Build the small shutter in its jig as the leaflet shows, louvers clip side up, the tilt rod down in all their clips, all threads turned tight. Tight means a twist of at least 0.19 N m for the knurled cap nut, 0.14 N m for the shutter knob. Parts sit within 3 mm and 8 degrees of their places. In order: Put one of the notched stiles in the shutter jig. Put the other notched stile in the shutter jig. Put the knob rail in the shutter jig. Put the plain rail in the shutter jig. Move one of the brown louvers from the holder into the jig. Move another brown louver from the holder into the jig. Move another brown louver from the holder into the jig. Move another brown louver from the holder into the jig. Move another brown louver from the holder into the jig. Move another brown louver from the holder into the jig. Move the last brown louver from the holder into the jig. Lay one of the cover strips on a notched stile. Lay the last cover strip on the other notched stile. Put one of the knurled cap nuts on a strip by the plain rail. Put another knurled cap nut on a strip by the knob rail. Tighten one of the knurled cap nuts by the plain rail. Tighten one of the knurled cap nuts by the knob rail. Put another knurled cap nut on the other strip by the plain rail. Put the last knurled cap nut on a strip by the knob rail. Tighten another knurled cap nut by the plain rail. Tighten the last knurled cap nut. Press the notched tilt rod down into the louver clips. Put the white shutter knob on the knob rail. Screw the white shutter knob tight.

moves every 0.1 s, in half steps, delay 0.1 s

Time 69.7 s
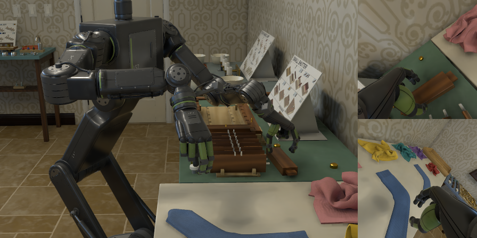C518 R506608498500600501533501405031t515524624i524570625m506570625r490540567l479539559e420560522 L580634593500600500400500490059t515490625i524417625m506417626r490460566l479461560e531602662

hold
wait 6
L500500503500498500500
L500506503
L500516503
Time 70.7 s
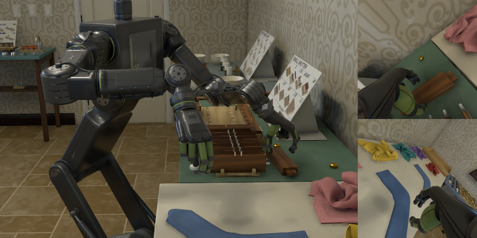C518 R506608498500600501533501405031t515524624i524570625m506570625r490540567l479539559e420560522 L580635593500600500401500489059t515490625i524417625m506417626r490460566l479461560e531602662

L500526503
L500528503
L500526503
L500520503
